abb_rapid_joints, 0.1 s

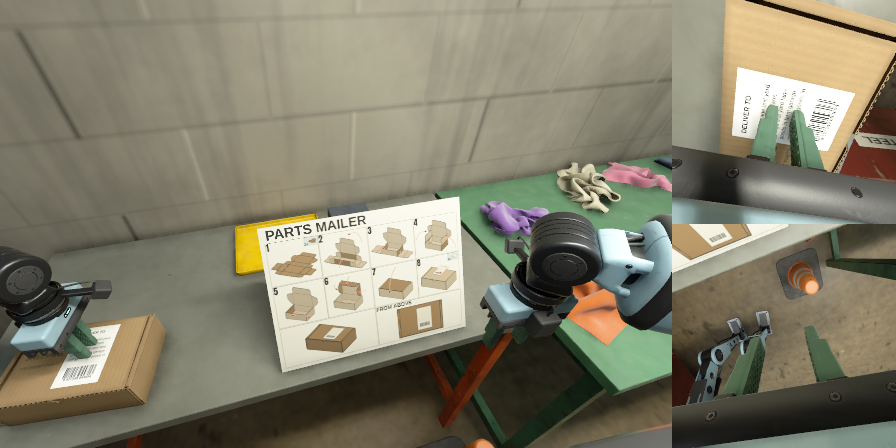R joints 69 74 -68 128 77 -88 53, 336 -339 161, 0 -1 -100, -1 -100 1, 43. L joints 96 56 -106 85 88 -68 -61, 489 398 90, 1 0 -100, -100 2 -1, 14. Torso joints 500. Base. Head -10 40. Camera 120 -15 635, 76 -13 -64, -17 -98 0
T_ROB_R: MoveAbsJ [69.2,73.5,-67.8,127.5,77.2,-88.5,53.2], vmax, fine, tool0;
T_ROB_R: g_MoveTo 43.3;
T_ROB_L: MoveAbsJ [95.9,56.4,-106.5,85.3,88.1,-68.1,-61.4], vmax, fine, tool0;
T_ROB_L: g_MoveTo 14.2;
Set_torso [499.9];
Set_base [0.0,0.0,0.0];
Set_head [-10.0,40.0];

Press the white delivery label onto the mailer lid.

T_ROB_R: MoveAbsJ [69.3,73.3,-67.7,127.3,77.2,-88.7,53.2], vmax, fine, tool0;
T_ROB_L: MoveAbsJ [94.7,56.3,-106.8,85.0,87.8,-66.8,-61.3], vmax, fine, tool0;
Set_base [-0.1,0.0,0.0];
Set_head [-9.9,40.0];
